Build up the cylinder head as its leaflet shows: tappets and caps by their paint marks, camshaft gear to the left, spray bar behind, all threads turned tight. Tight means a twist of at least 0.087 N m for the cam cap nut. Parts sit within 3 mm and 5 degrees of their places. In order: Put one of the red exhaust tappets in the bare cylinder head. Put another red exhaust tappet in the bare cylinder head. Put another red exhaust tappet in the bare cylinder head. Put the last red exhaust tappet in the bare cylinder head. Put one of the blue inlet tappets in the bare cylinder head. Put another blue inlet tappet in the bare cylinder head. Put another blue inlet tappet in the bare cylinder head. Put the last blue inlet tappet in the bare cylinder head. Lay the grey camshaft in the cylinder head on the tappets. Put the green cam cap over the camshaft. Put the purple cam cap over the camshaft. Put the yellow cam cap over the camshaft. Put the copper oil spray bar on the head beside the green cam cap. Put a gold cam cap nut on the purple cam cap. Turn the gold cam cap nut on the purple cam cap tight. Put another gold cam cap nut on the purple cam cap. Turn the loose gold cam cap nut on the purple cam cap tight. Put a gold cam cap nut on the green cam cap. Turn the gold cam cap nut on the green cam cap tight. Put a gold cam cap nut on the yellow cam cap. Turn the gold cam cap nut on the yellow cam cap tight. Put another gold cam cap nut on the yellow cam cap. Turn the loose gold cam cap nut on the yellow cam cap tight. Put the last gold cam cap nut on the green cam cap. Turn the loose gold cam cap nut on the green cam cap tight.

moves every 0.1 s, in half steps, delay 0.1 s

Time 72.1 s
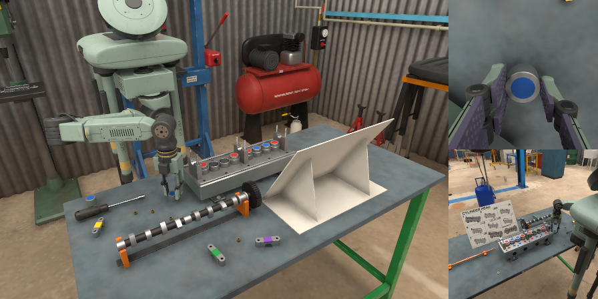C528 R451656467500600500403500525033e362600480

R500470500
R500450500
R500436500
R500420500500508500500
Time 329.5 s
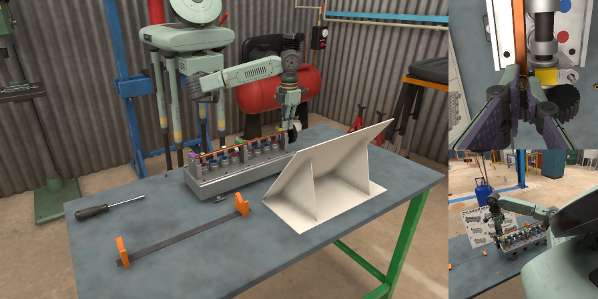C528 R558619520500600500459500591007e473583537

R502502500500602500500
R502502500500604500500
R500502500500606500500
R500502500500606500500
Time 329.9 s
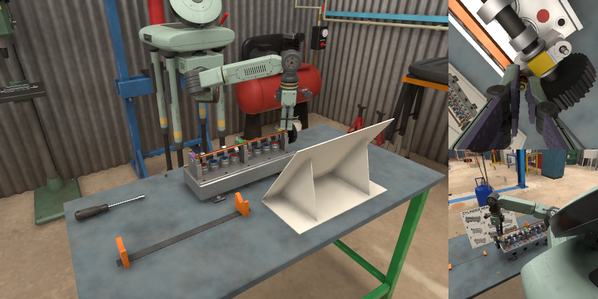C528 R558619520500600500525500597006e473578539

R500502500500606500500e499484506
R500502500500608500500e500496500
R500502500500606500500e500498500
R500502500500606500500e502506498
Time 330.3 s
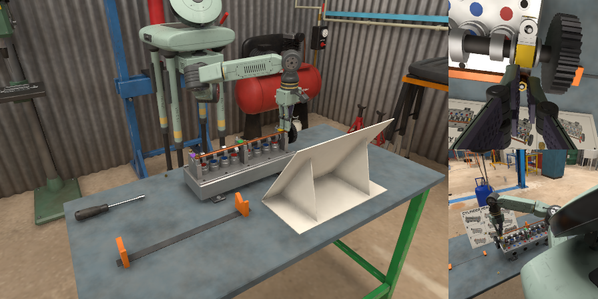C528 R559619520500600500585500553006e472575540

R500502500500606500500
R500502500500606500500e500500500
R500502500500606500500e502504498
R500502500500608500500
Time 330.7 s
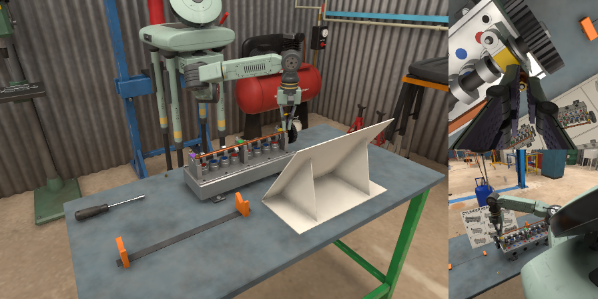C528 R559619520500600500598500480006e472575541

R498502500500598500500e500502498
R498502500500584500500e501508496
R500502500500560500500
R500502500500532500500
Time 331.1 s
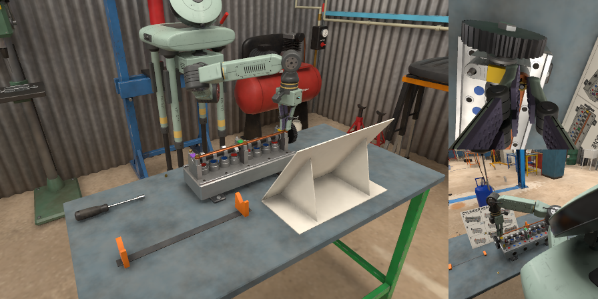C528 R559619519500600500561500421006e472575540

hold
hold
R500502500502498500508
hold
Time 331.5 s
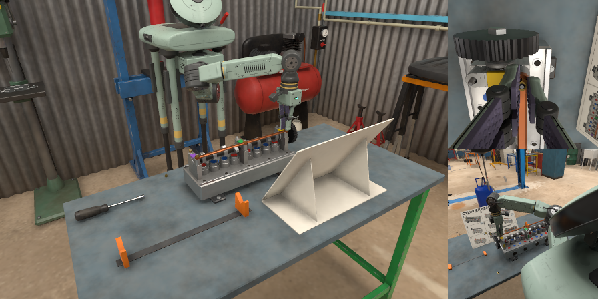C528 R558619519500600499549499413006e472574541

hold
hold
R500498502500498500500
R500500502500480500500
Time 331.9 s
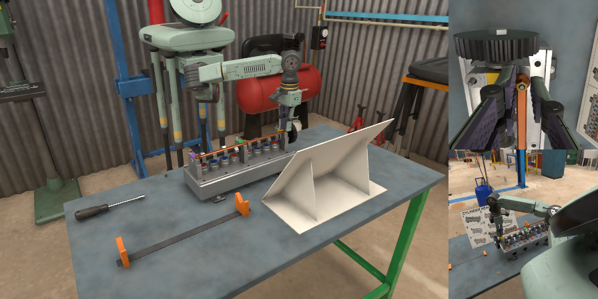C528 R558619519500600500550500413014e472575541

R498502502500454500500
R498502500500426500500
R500500500498406500500
R500500500500396500500
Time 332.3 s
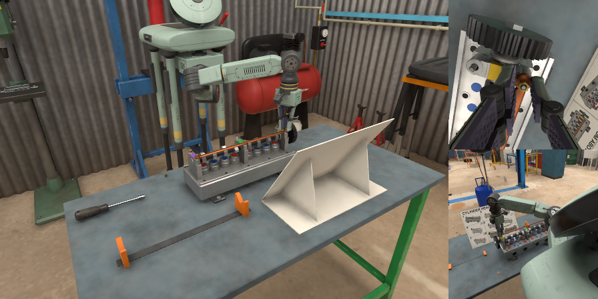C528 R558619520500600500579500439014e472577540

R500500500500394500500
R500500500500392500500
R500500500498392500500
R500500500500394502500
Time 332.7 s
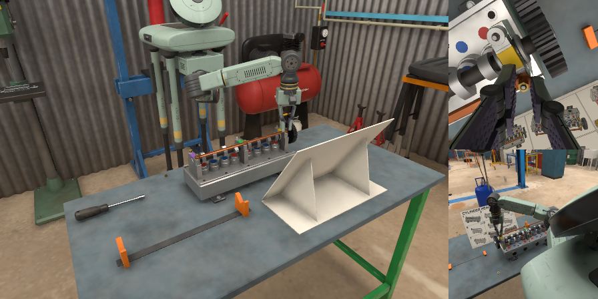C528 R558619520500600500599500511014e473582537

R500500500500396502500e504506497
R500500500500392500500
R500500500500392500500
R500502500500392500500e498500500
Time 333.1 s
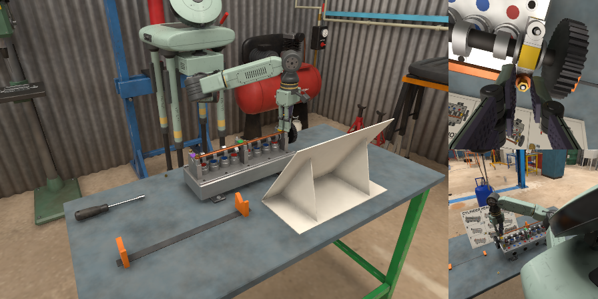C528 R558619520500600500565500576014e474584536

R502500500500394500500e497488505
R500498500500394500500
R500500500500394500500e500496502
R500502500500406500500e496492503
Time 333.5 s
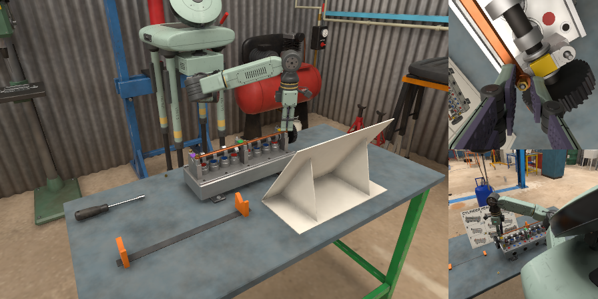C528 R558619520500600500494500600014e474584536

R498500500500424500500
R498500502500456500500
R500502500500482500500
R500500500
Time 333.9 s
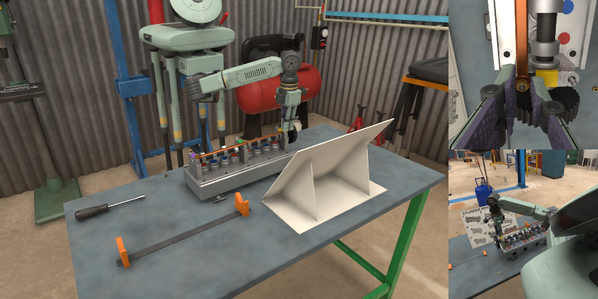C528 R558619520500600500450500587014e473584536

hold
R500500500500502500492
R500500500
hold
hold
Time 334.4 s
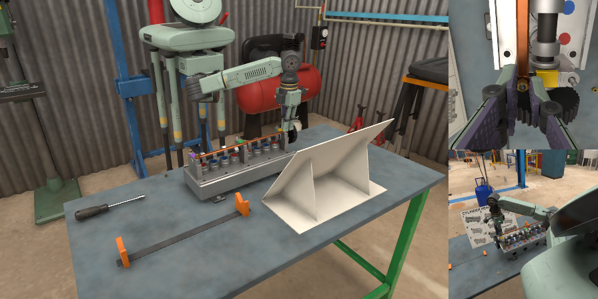C528 R558619520500600500450500587009e473584536

hold
hold
hold
R500498500500520500500
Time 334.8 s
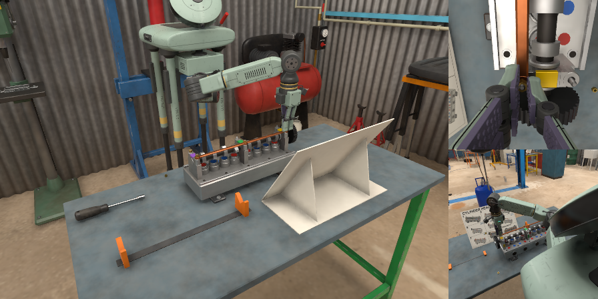C528 R558619520500600500450500587007e473584536

R500498500500546500500
R500496500500574500500
R500496500500594500500
R500496500500602500500
